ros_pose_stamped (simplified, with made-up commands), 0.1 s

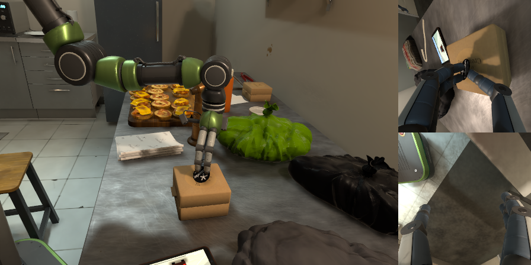R 600 -220 825, 0 0 -100, 100 0 0, 126, tips 0 -75 146, 12 74 147, -12 74 147. L 594 390 904, 26 -58 -77, -32 70 -64, 4, tips 0 12 144, 12 -9 146, -12 -9 146. Camera 889 -74 1271, -50 74 -45, 81 58 6
right_pose: {position: {x: 0.5998, y: -0.2203, z: 0.8247}, orientation: {x: -0.707, y: -0.707, z: 0.001, w: 0.000}}
right_gripper: {position: 0.1261}
right_thumb: {thumb_x: 0.0000, thumb_y: -0.0748, thumb_z: 0.1456}
right_index: {index_x: 0.0115, index_y: 0.0736, index_z: 0.1467}
right_middle: {middle_x: -0.0115, middle_y: 0.0736, middle_z: 0.1467}
left_pose: {position: {x: 0.5941, y: 0.3902, z: 0.9039}, orientation: {x: -0.197, y: 0.920, z: -0.332, w: 0.070}}
left_gripper: {position: 0.0042}
left_thumb: {thumb_x: 0.0000, thumb_y: 0.0119, thumb_z: 0.1440}
left_index: {index_x: 0.0115, index_y: -0.0093, index_z: 0.1462}
left_middle: {middle_x: -0.0115, middle_y: -0.0094, middle_z: 0.1462}

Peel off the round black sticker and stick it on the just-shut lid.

right_pose: {position: {x: 0.5999, y: -0.2205, z: 0.8246}, orientation: {x: -0.707, y: -0.707, z: 0.000, w: 0.000}}
left_pose: {position: {x: 0.5941, y: 0.3909, z: 0.8997}, orientation: {x: -0.204, y: 0.948, z: -0.238, w: 0.050}}
left_gripper: {position: 0.0045}
left_thumb: {thumb_x: 0.0000, thumb_y: 0.0116, thumb_z: 0.1440}
left_index: {index_x: 0.0115, index_y: -0.0091, index_z: 0.1463}
left_middle: {middle_x: -0.0115, middle_y: -0.0091, middle_z: 0.1462}
